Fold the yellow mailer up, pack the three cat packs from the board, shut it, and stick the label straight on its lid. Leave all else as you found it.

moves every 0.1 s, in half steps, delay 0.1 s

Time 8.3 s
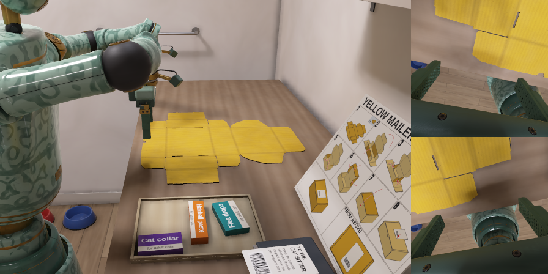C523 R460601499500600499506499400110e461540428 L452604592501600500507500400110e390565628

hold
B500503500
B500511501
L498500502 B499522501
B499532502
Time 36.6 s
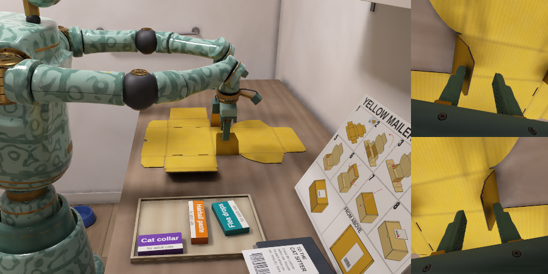C523 R515616528499598522504522402043e459563471 L514616576501598478504478403044e446560615

R410508469486500500500 L407512524512500502500
R410512465492500501500 L407512524508500501500
R413516462496498501500 L411516525504500501500
R415518460 L411518529
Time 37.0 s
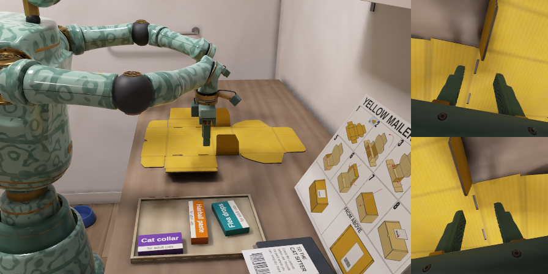C523 R498619520500599510504510401043e457562455 L496619582501599490505490401043e439555632

R415518460498500502500 L412518531
R415518460498500502497 L412518531500500502497
R415518460 L412518531
R415520460 L411520529
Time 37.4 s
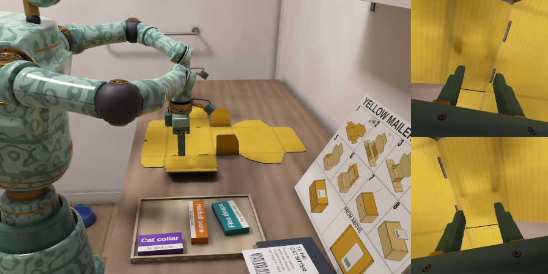C523 R480623511500600509505509400041e452562440 L477623589501600491505491401040e428555647

R416528468 L414528523500500502500
R424534479 L423536514
R452530493 L454532503
R483520507 L485520492
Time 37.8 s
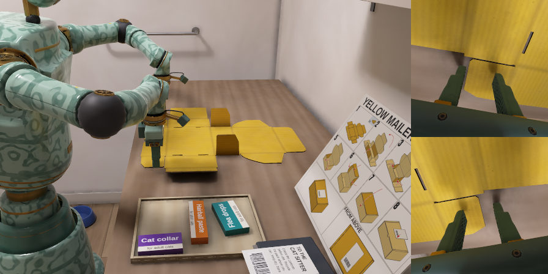C523 R462629504500600509505509401040e447565430 L459629595501600491505491400040e417558657

R498510514498500500500 L500510486
R499504518 L501504482
R499500518 L501502482
R500498514 L502500484
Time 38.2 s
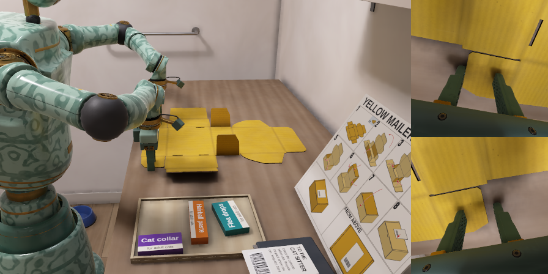C523 R460632507500600508505508400041e448566432 L457632592501600492505492400041e418559656

R499492508 L501494490
R499482506 L501484492498502500500
R499474508 L499474490
R498470510 L500470488
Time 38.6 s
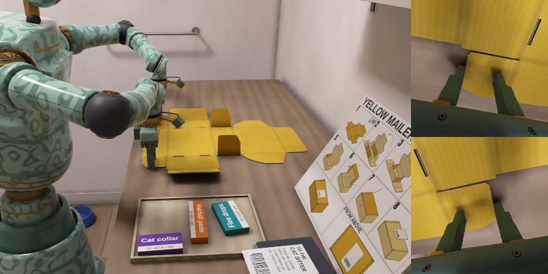C523 R460631508500600507505507400042e449565434 L457631591500600493505493400042e419559655

R498470514 L500470486
R498470516 L499470482
R499472518 L499472480
R498478516506500501500 L499478482494500499500
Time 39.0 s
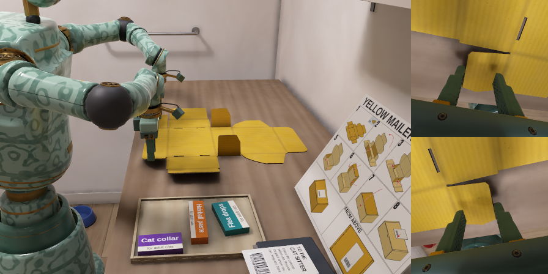C523 R460624510500600507505507400042e450561435 L457624589500600493505493400042e420555654

R500494502514500502500 L499496496484500500500
R500512484524500500500 L498512512476502500500
R500524476531500502500 L497524523471500498500
R500528474529500502500 L498526525471500498500
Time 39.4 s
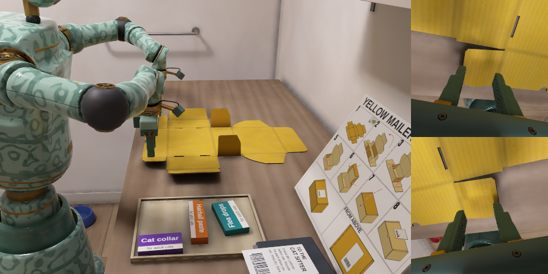C523 R460623509499599516505516401040e447563430 L457623589500599484504484401040e416557657

R500528486522500501500 L498528514477500497500
R498524498514500500500 L500524502484500498500
R500514502508500499500 L500514498
hold
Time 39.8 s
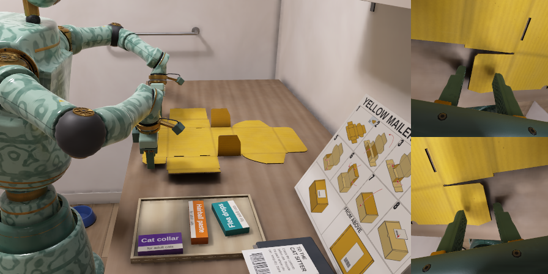C523 R460629506498595533505533406040e438570420 L457629592501594467504467406040e407563662

hold
hold
R498496510 L501496490
R497492519 L501492482
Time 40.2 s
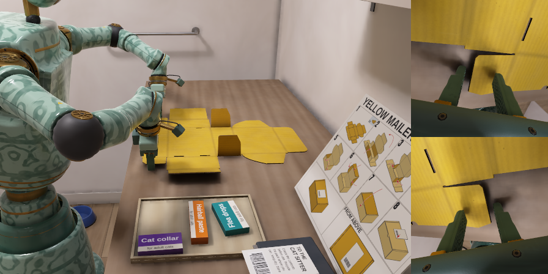C523 R460629506499594534505534406040e438571420 L457630592501594466504466406040e407563662

R497478519 L501478480
R499464520 L501462480
R498456527 L500456474
R499456533 L499458466
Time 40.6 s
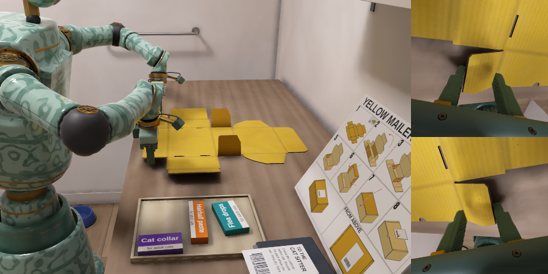C523 R460625510499594534505534406041e441569423 L458625588501594466504466406041e410561661

R498460543 L501462455e532476481
R498468553 L503466449
R496478555504502501500 L502478445496500499500
R496488555508502501500 L502488445492500499500
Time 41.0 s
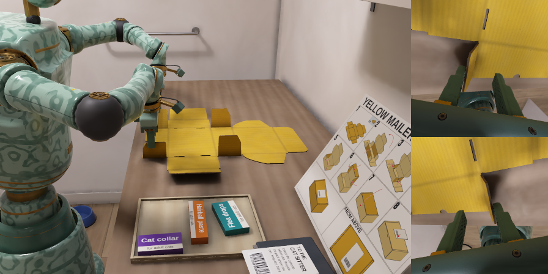C523 R459617520498594534505534406040e447564430 L458617579501594466504466406041e416556657

R496500555512500500500 L502500445488500500500
R496510553514500500500 L502512447486500498500
R497520547516500500500 L501522453484500498500
R496526541518500501500 L502526459482500499500
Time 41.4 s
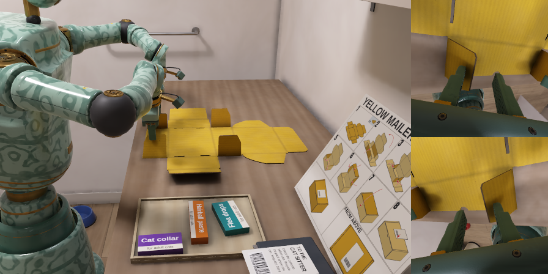C523 R459616532498591541504541409040e451567438 L458617567502591459504459409041e422558653

R496528539518500501500 L502526461484500498500
R497526537514500500500 L501526464486500498500
R498524525508500499500 L500526474
R498524512 L498524488
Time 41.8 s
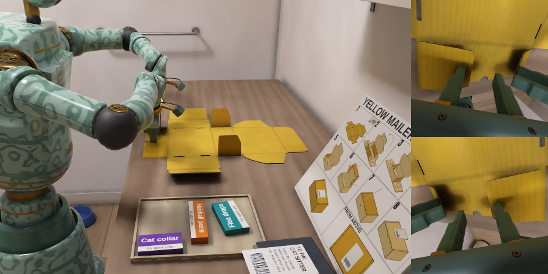C523 R459622541497586551504551414040e451576441 L459623558502586448503448414041e424565650

R499518504 L497516494
R498506498 L498504500
R500488484492500499500 L498488514508500501500
R501470467480500499500 L498470531518500501500
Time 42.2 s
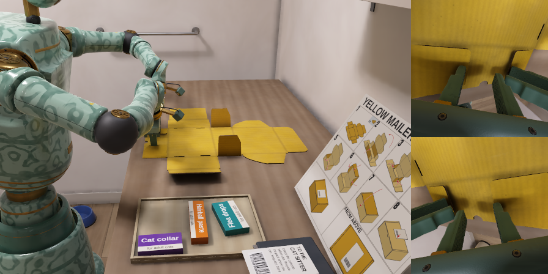C523 R458626542498585552504552415040e451578442 L459626557503585448503447415040e425567649

R502456457471500498500 L496456543529500502500
R501456449465500499500 L496456551535500503500
R503470437464500499500 L497470561537500503500
R504484433465500499500 L496486565535500503500
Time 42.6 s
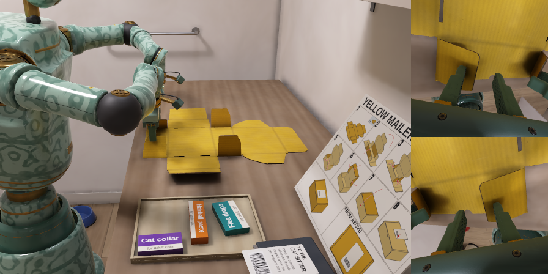C523 R459618533499594535504535406040e453565442 L458618566502594465504465406040e425557649

R501492455478500499500 L497494545522500501500
L498496516508500501500
hold
hold
